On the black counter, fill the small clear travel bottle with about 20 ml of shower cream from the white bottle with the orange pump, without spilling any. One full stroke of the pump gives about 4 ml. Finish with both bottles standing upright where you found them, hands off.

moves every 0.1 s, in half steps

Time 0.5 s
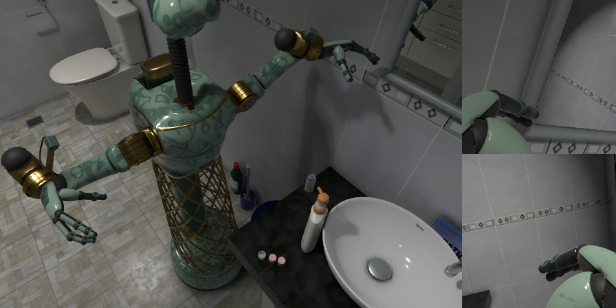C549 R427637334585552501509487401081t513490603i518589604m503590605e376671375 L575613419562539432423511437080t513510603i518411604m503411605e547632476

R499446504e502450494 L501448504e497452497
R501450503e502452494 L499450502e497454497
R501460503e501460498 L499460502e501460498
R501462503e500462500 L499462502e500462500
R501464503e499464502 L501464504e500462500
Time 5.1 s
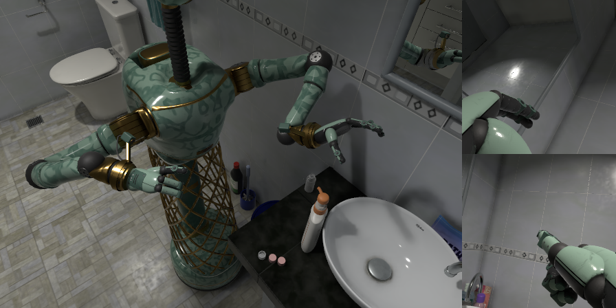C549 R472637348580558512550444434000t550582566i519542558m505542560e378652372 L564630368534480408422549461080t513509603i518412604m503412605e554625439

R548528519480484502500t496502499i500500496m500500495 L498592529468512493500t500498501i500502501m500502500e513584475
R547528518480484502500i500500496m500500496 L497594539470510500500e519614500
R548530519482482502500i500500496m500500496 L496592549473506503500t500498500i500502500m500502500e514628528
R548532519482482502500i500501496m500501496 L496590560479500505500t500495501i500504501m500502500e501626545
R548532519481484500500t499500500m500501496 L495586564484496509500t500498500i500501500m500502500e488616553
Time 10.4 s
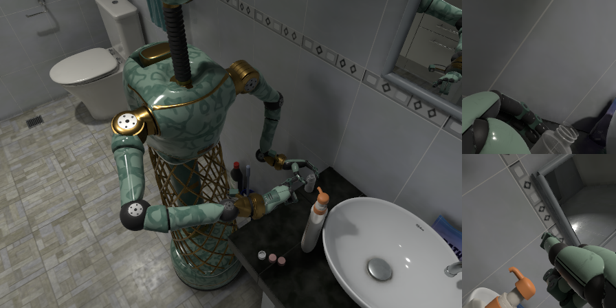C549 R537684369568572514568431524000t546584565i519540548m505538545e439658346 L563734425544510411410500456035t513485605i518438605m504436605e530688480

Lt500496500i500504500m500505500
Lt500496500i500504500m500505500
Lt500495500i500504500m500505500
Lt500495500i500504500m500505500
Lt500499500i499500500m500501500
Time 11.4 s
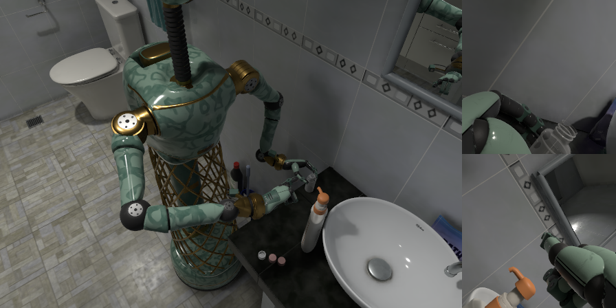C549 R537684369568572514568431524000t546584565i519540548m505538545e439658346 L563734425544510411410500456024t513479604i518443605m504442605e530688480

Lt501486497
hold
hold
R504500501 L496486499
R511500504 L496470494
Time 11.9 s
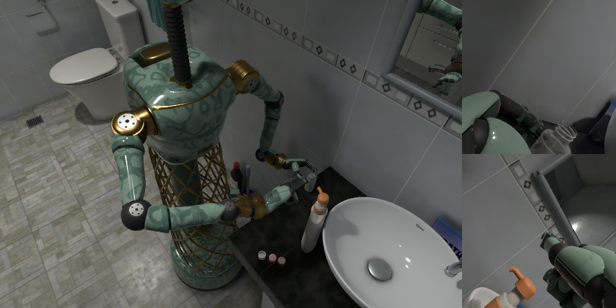C549 R538684369568572514568431524000t546584565i519540548m505538545e439658346 L563732424544510411410500456024t513480605i517443605m504443605e531687481

R519498507 L491454482501502503500
R523498506 L485444469505504504500
R529496508 L479440457508506507500
R533496509 L477442445509508512500
R535496508 L475444438511510512500e517488495
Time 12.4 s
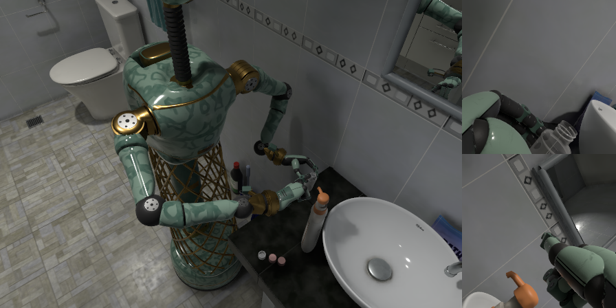C549 R546683371568572514568431524000t546584565i519540548m505538545e447658348 L559717413539520410409495459024t513480605i517443605m504443605e537680483

R535496508 L474446436511512512500
R535496510 L474450434511512512500
R533496509 L477452433511510512500
R529498508 L479452433511510512500
R525500507 L482454437511510510500
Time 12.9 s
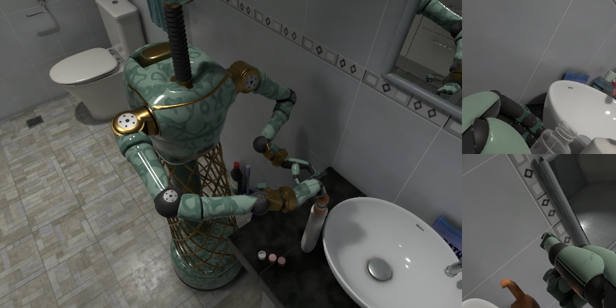C549 R557683373568572514568431524000t546584565i519540548m505538545e457657353 L553704394527534410406488467024t513480605i517443605m504443605e541682475

R520502505 L486460444508508507500
R513502505 L490464456504506506500e501514460
R507504505 L495472471
R505504504 L498480482
L497488490
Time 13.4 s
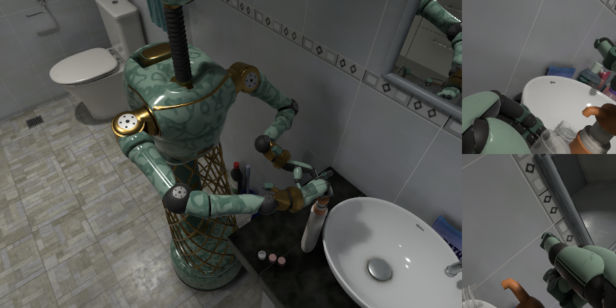C549 R561684373568572514568431524000t546584565i519540548m505538545e462658357 L551697385523538410406485470024t513480605i517443605m504443605e541685466

hold
L497500501
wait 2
Lt500485496i500508498
hold
R493498502
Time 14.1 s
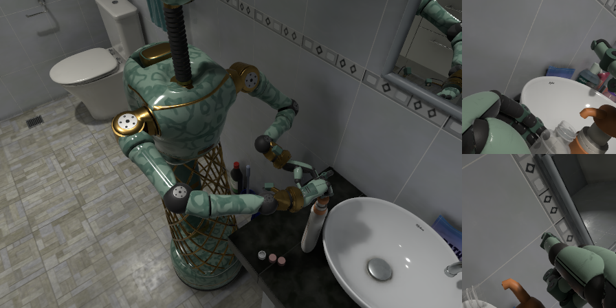C549 R561684373568572514568431524000t546584565i519540548m505538545e462658357 L551697385523538410406485470024t512480605i517443605m504443605e541685465

hold
hold
hold
R497504501 L499498497
R497510501 L502498494499500502500
R495510502 L503498492499498502500
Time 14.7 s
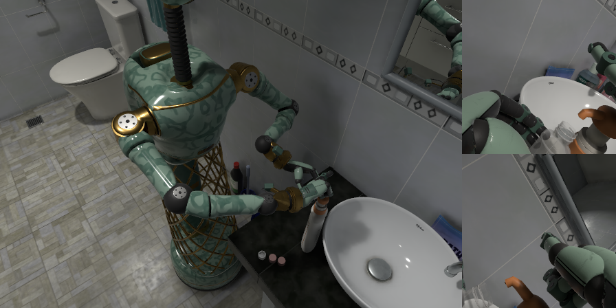C549 R561685373568572514568431524000t546584565i519540548m505538545e462659357 L552696384522538410406485470024t512480605i517443605m504443605e542685465

R495510502 L502498494499498502500
R496510501
R496512501
R497512503 L496500501
R497514501
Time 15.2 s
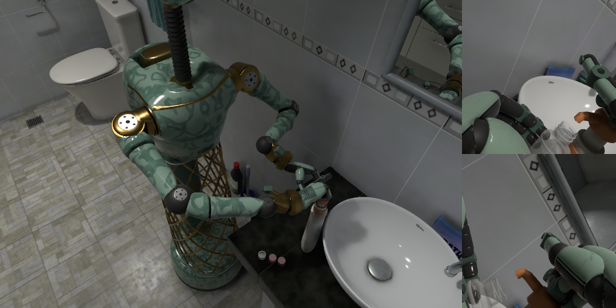C549 R560687373568572514568431524000t546584565i519540548m505538545e462661358 L552696383523538410406484469024t512480605i517443605m504443605e542685464

R497518501
R499520502
R499520502
R499520502
R499522502
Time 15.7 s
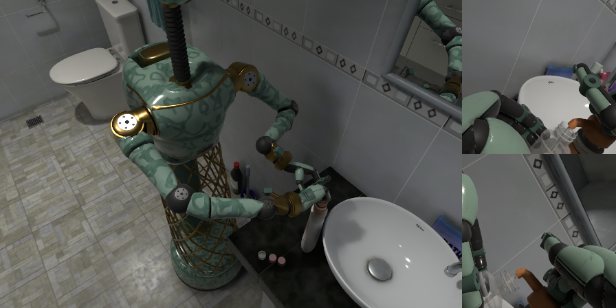C549 R560690373568572514568431525000t546584565i519540548m505538545e463663359 L552696383523538410406484469024t512480605i517443605m504443605e542685464

R499522502
hold
hold
R499504502
R499490502
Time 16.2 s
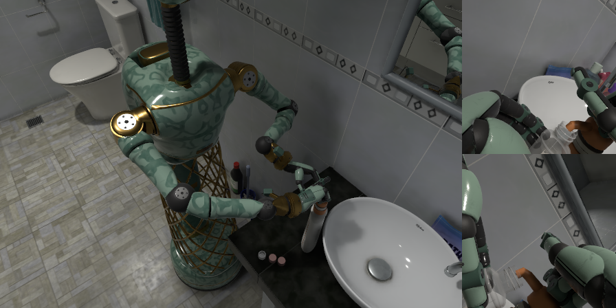C549 R560691373567573514569432525000t546584565i519540548m505538546e463663360 L552696383523538410406484469024t512480605i517443605m504443605e542685464

R497482501
R495480502
R495484502
R496488501
hold
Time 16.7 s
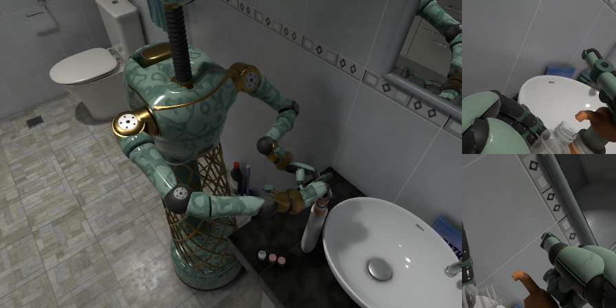C549 R561686373567573514569432524000t546584565i519540548m505538545e462660357 L553697383523538410406484469024t512480605i517443605m504443605e542685464

Lt502485496i500509498m500505499
hold
R495498502
hold
hold
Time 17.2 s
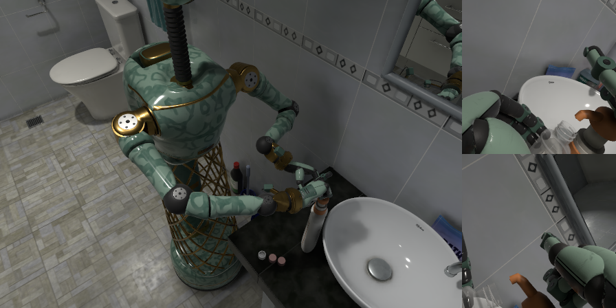C549 R560686373568572514568431524000t546584565i519540548m505538545e462660357 L552696383523538410406484469024t512479605i518443605m503442606e542685464

hold
hold
hold
hold
hold
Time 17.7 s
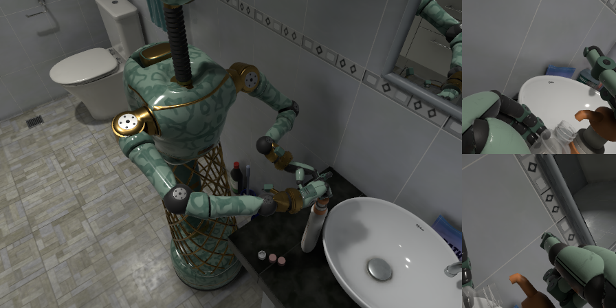C549 R560686373568572514568431524000t546584565i519540548m505538545e462660357 L552696383523538410406484469024t512479605i518443605m503442606e542685464

hold
hold
R497508501
R497516501
R495516502
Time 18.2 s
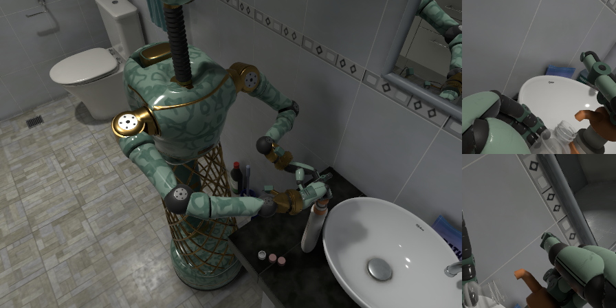C549 R561687373568572514568431524000t546584565i519540548m505538545e462661358 L552696383523538410406484469024t512479605i518443605m503442606e542685464

R495514502
R497518501
R500520500
R500520500
R499522502
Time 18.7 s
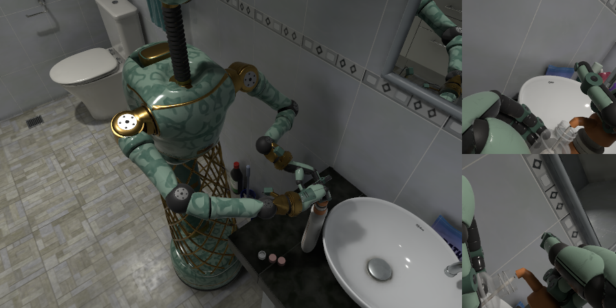C549 R561690373568572514568431525000t546584565i519540548m505538545e463663359 L552696383523538410406484469024t512479605i518443605m503442606e542685464

R499522502
R499522502
hold
R499514502
R499504502
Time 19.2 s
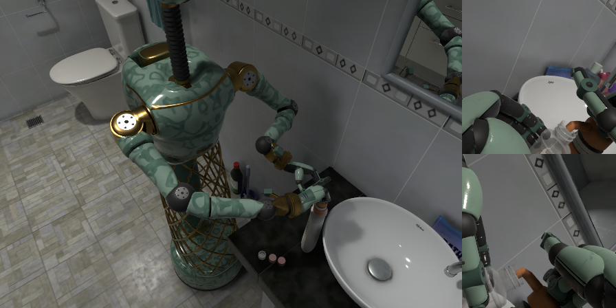C549 R560691373567573514569432525000t546584565i519540548m505538546e463664360 L552696383523538410406484469024t512479605i518443605m503442606e542685464

R497490501
R497482503
R495480502
R495484502
R495490502
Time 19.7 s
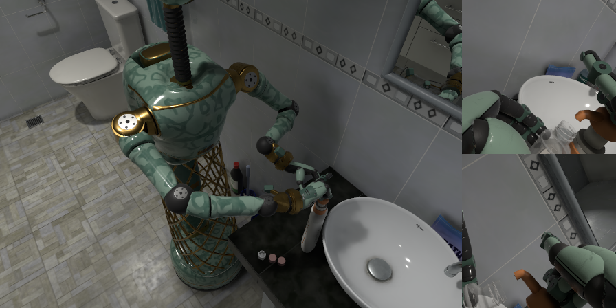C549 R561687373567573514569432525000t546584565i519540548m505538545e462660358 L553697383523538410406484469024t512479605i518443605m503442606e542685464

R495500502
R493510502
R495514502
R496516501
R497518501
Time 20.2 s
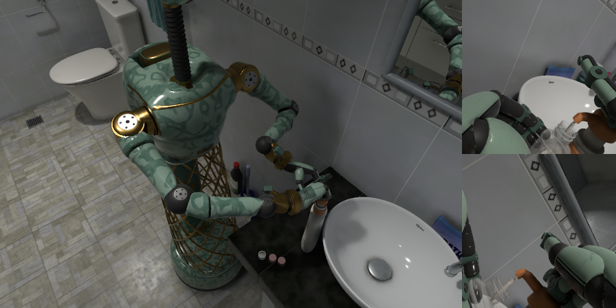C549 R560688374568572514568431524000t546584565i519540548m505538545e462662358 L552696383523538410406484469024t512479605i518443605m503442606e542685464

R500520500
R500520500
R499520502
R499522502
R499522502
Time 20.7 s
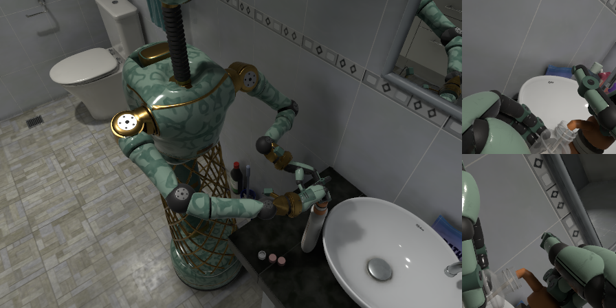C549 R561691373568572514568431524000t546584565i519540548m505538546e463664360 L552696383523538410406484469024t512479605i518443605m503442606e542685464

hold
hold
R499504502
R497492501
R497482501
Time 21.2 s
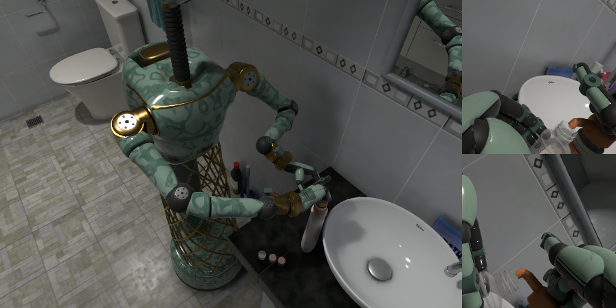C549 R560690373567573514569432525000t546584565i519540548m505538546e463662359 L552696383523538410406484469024t512479605i518443605m503442606e542685464

R496478501
R495484502 Lt502486496m500506498
R495490502
R493500502
R493510502
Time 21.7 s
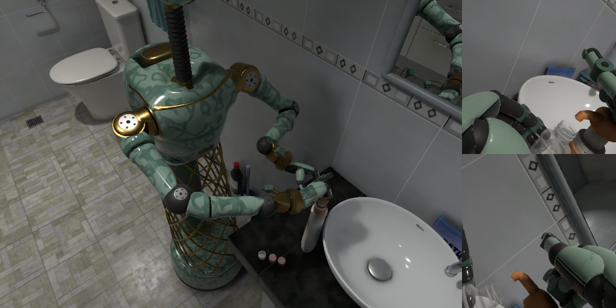C549 R561686373568572514569431524000t546584565i519540548m505538545e462660357 L553697383523538410406484469024t513479604i518443605m503443605e542685464

R495514502
R497514503
R499518502
R500520500
R499520502
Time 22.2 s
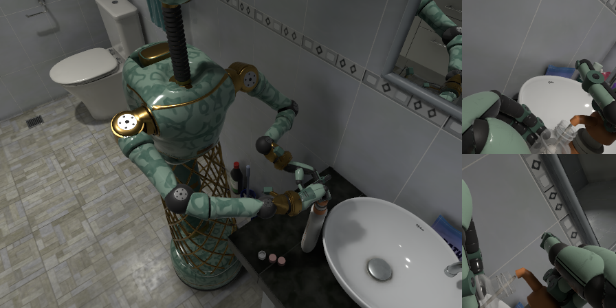C549 R560689373568572514568431524000t546584565i519540548m505538545e462663359 L552696383523538410406484469024t513479604i518443605m503443605e542685464

R499522502
R501522503
R501522503
hold
hold
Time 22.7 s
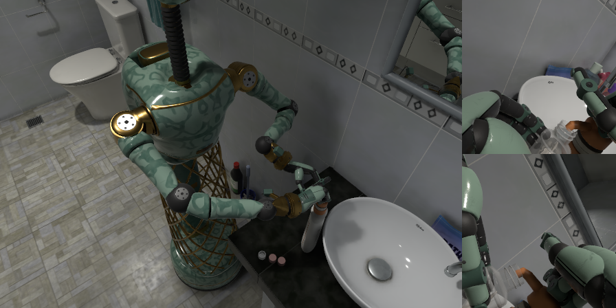C549 R560691373568572514568431524000t546584565i519540547m505538545e463664360 L552696383523538410406484469024t513479604i518443605m503443605e542685464

R499504502
R499490502
R497482503
R495480502
R495484502 Lt500486497
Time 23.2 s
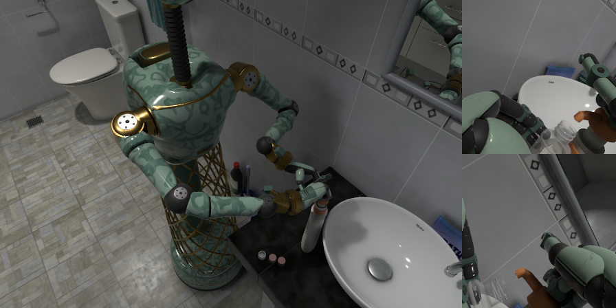C549 R560687373567573514569432524000t546584565i519540547m505538545e462661358 L553697383523538410406484469024t513479604i518443605m503443605e542685464

R497490503
R495500502
R493510502
R495514502
R497516503
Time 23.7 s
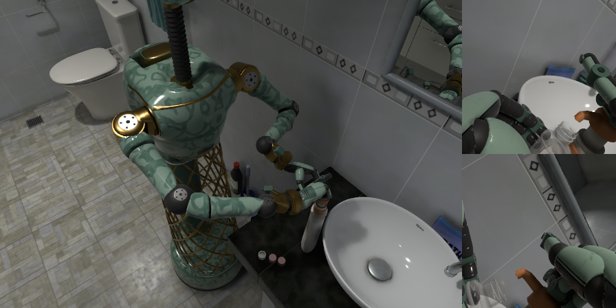C549 R560688374568572514568431524000t546584565i519540547m505538545e462661358 L552696383523538410406484469024t512480605i518444605m503443605e542685464

R497518501
R500520500
R500520500
R499520502
R499522502
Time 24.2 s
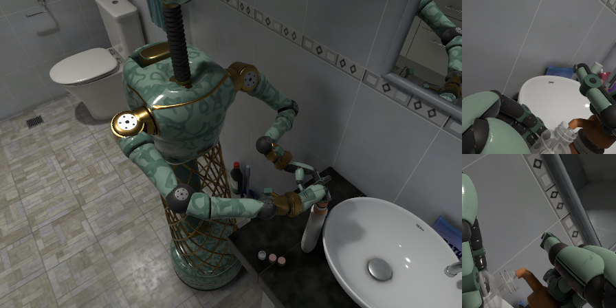C549 R560690373568572514568431524000t546584565i519540547m505538545e463663359 L552696383523538410406484469024t512480605i518444605m503443605e542685464

R499522502
hold
hold
hold
hold
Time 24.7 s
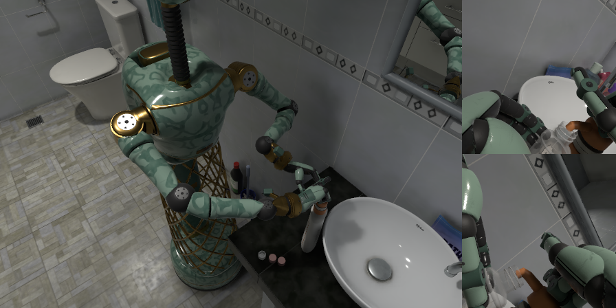C549 R560691373567573514569432525000t546584565i519540547m505538546e463664360 L552696383523538410406484469024t512480605i518444605m503443605e542685464

hold
hold
L502502501
hold
hold
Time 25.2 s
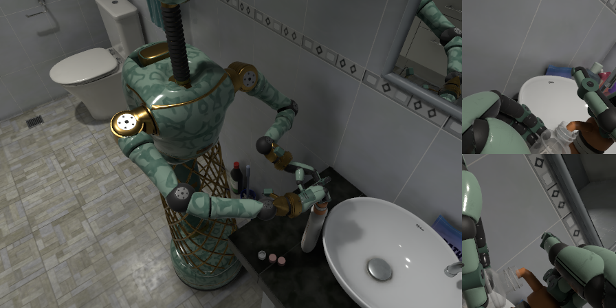C549 R560691373567573514569432525000t546584565i519540547m505538546e463664360 L552697383523538410406484469024t512480605i518444605m503443605e542685464

L499500502
hold
R499512502
R499506502
R499498502
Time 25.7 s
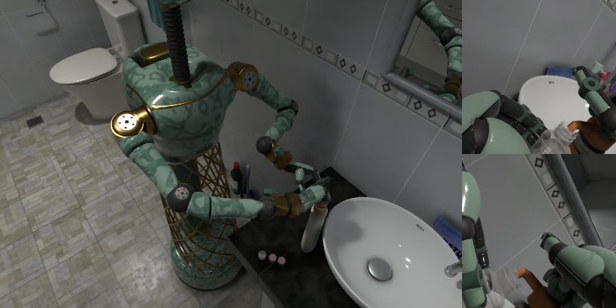C549 R560691373567573514569432525000t546584565i519540547m505538545e463663360 L552697383523538410406484469024t512480605i518444605m503443605e542685464

R497492503
R495486502
R495482502
R495482502 L495504507
R494480500 L494512517
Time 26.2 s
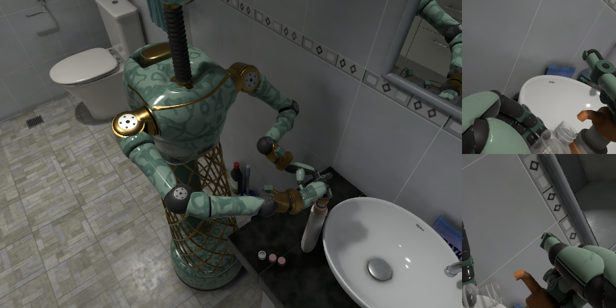C549 R561686373567573514569432524000t546584565i519540547m505538545e462660357 L553697384523538410406484469024t512480605i518444605m503443605e542685465

R489476500 L495522532497498497500t502486496
R485470501 L500534549494496494500
R481468500 L504544563493492489500
R475466498 L508548568490490486500
R468464495i500501498m500502498 L514548570488490485500
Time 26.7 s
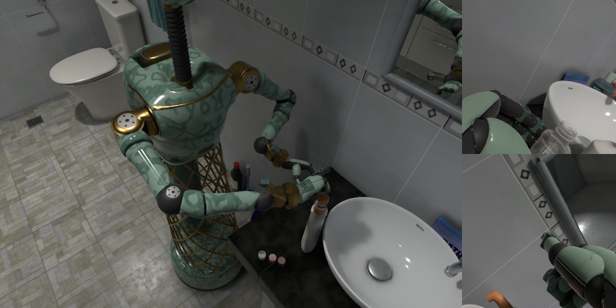C549 R557678373568572514568431524000t546584565i519540547m505538545e458654353 L554707398530530410407489465024t513480604i518444605m503443605e540682476

R462466493t504499501i500500504m500501506 L516548571488490485500
R460470493t506497501i499503516m500504519 L518550570488490485500e482498528
R460474493t507497501i499507521m500509526 L519552568488490487500
R462478493t505497501i500506518m500508522 L517554565489490488500
R466484494i501510516m499511517 L516558558491490488500
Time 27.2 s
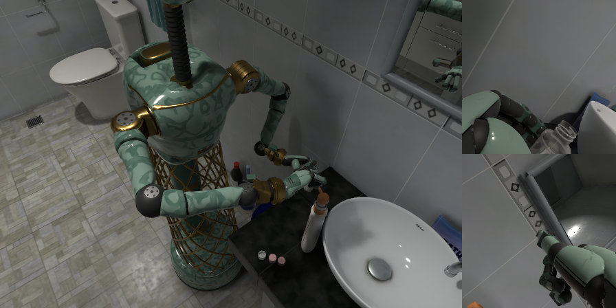C549 R547670371568572514568431524000t552581567i518544566m505544569e449646347 L560721417540515410409497459024t513480604i518444605m503443605e536681483

R470488496i501505506m499506509 L515556548494492494500
R474492495t501500500i500512513m499513514 L512552534
R478496497i500510510m500511512 L506542519500498500500
R482500498i501514511m500515512 L501530509
R487500500i501513506m500514507 L499518504
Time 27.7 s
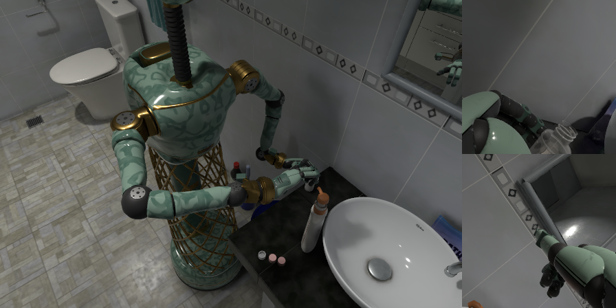C549 R541669370568572514568431524000t554580567i519558583m504560588e443645345 L563733425544511411410498456024t513480604i518444605m503443605e531687481

Ri501510505m500511505
R496500501
hold
hold
hold
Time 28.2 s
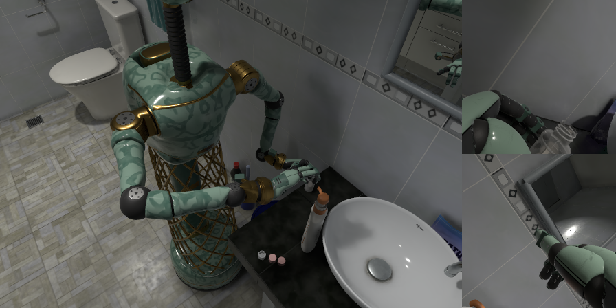C549 R541669370568572514568431524000t554580567i520568588m504570593e443645345 L563734425544511411410498456024t513480604i518444605m503443605e531687481

hold
L496500501
hold
hold
hold
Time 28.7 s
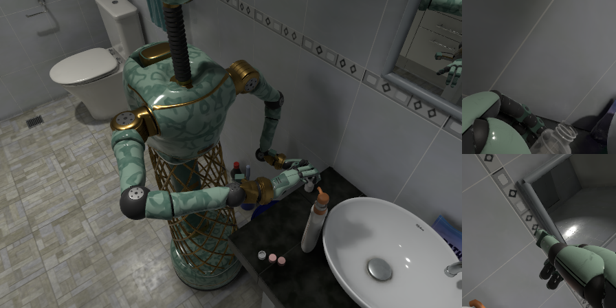C549 R541669370568572514568431524000t554580567i520568588m504570593e443645345 L563734425544511411410498456024t513480604i518444605m503443605e531687481

Lt500493499i500505499m500503499
Lt499500500i500501500m500501500
Lt500501500i500498500m500498500
Lt500502500i500497500m500497500
Lt500503500i500496500m500496500
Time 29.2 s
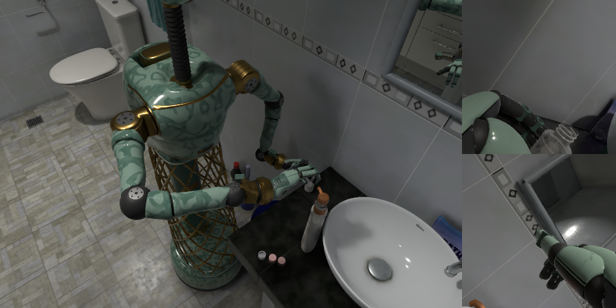C549 R541669370568572514568431524000t554580567i520568588m504570593e443645345 L563734425544511411410498456027t513482605i518442605m503442606e531687481

Lt500507500i500492500m500492500
Lt500508500i500491500m500491500
Lt500506500
hold
Lm500499500
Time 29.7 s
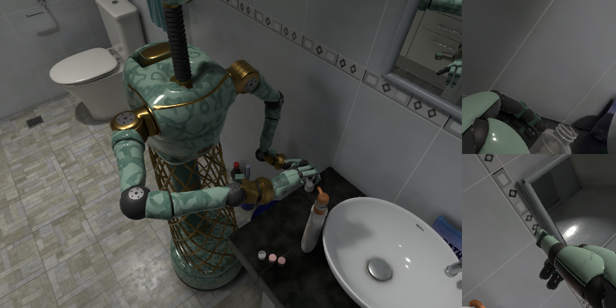C549 R541669370568572514568431524000t554580567i520568588m504570593e443645345 L563734425544511411410498456045t512490605i518432605m503431606e531687481

hold
hold
L493498508t500505500i500495500m500495500
L486496523
L478490539t500506500i500493500m500494500e493490525
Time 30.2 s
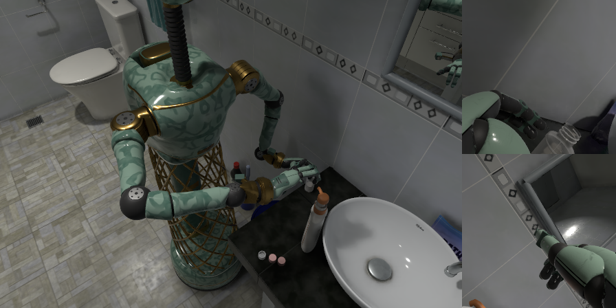C549 R541669369568572514568431524000t554580567i520568588m504570593e443645345 L562734427544511411410498455052t512493605i518429605m503428606e531686482

L468486556
L459478564t500505500i500495500m500495500
L453468562
L452460553t500505500i500495500m500495500
L455456539
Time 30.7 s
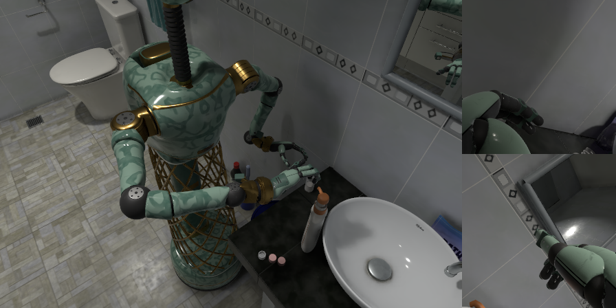C549 R541669370568572514568431524000t554580567i520568588m504570593e443645345 L551727443544512411410498456065t512500605i518422606m503422606e530679491

L463460527t500505500i500495500m500495500
L473470518
L482480511
L490492505
hold
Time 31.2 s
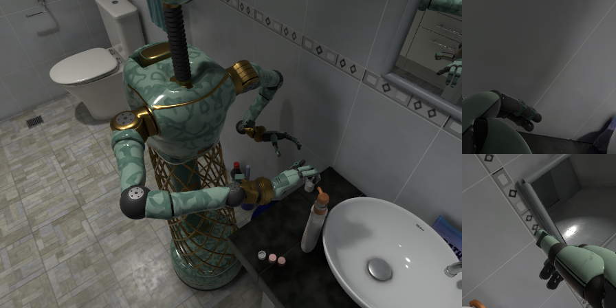C549 R541669370568572514568431524000t554580567i520568588m504570593e443645345 L545720448544511411410498455075t512505605i518417606m503417606e531676494

hold
hold
hold
hold
hold
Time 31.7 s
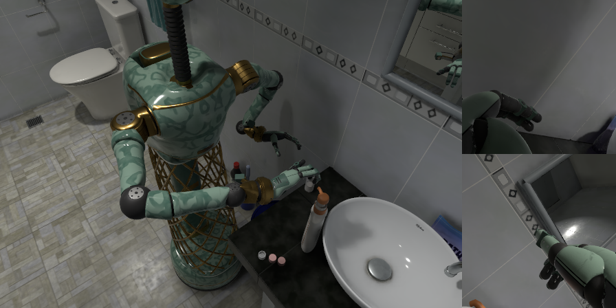C549 R541669370568572514568431524000t554580567i520568588m504570593e443645345 L545720448544511411410498456075t512505605i518417606m503417606e531676494

hold
hold
hold
hold
hold
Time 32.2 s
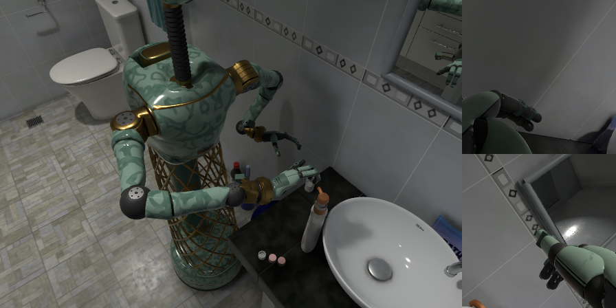C549 R541669370568572514568431524000t554580567i520568588m504570593e443645345 L545720448544511411410498456075t512505605i518417606m503417606e531676494

hold
hold
hold
hold
hold
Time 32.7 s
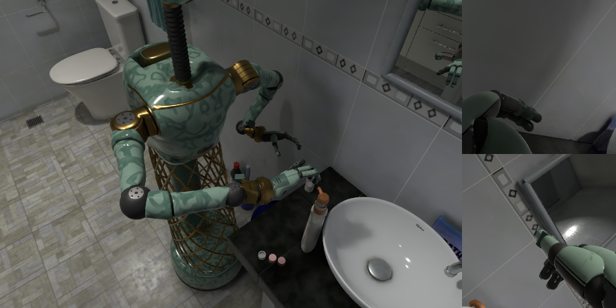C549 R541669370568572514568431524000t554580567i520568588m504570593e443645345 L545720448544511411410498456075t512505605i518417606m503417606e531676494

done
